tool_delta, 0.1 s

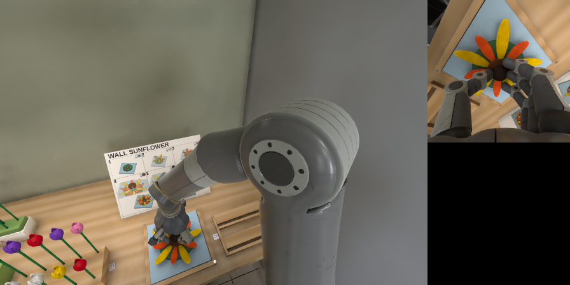R -145 684 332, -5 100 3, -86 -6 51, 28, tips 0 -24 175, 30 17 176, 0 27 178, -30 17 176. Base. Camera 751, 0 60 80, 100 0 0

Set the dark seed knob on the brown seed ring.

R501500502500497546485t500509497i500500500m500485496r500500500
